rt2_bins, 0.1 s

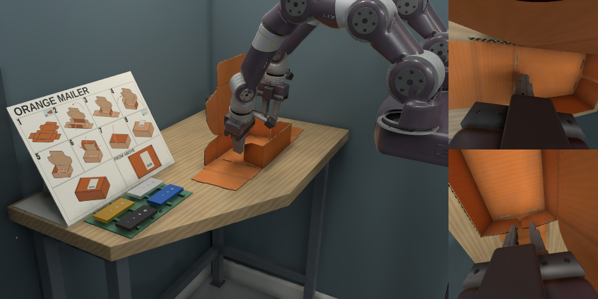R 539 -117 79, 8 0 -100, 100 2 8, 27. L 532 114 49, 21 -29 -94, -6 -96 28, 0. Base. Camera -79 1246 582, 46 -80 -39, -86 -51 1

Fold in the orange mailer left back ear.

0 128 128 128 128 128 128 176 130 145 128 123 124 127 255 128 128 128
